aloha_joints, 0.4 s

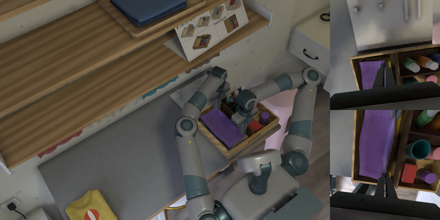R joints 118 55 -92 137 -64 93 -97, 387 -246 83, 0 0 -100, 0 -100 0, 4. L joints 106 -20 -88 50 -76 96 -109, 588 -248 83, 0 0 -100, 0 -100 0, 4. Torso joints 548. Base. Camera -320 573 1588, 55 -30 -78, -57 -82 -8
[1.852, -0.350, -1.541, 0.875, -1.329, 1.678, -1.900, 0.04, 2.056, 0.959, -1.600, 2.396, -1.112, 1.622, -1.700, 0.04, 0.548, 0.000, 0.000, 0.000]

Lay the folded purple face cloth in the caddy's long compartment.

[1.820, -0.379, -1.559, 0.850, -1.349, 1.649, -1.903, 0.02, 2.029, 0.997, -1.639, 2.424, -1.172, 1.602, -1.719, 0.02, 0.548, 0.000, 0.000, 0.000]
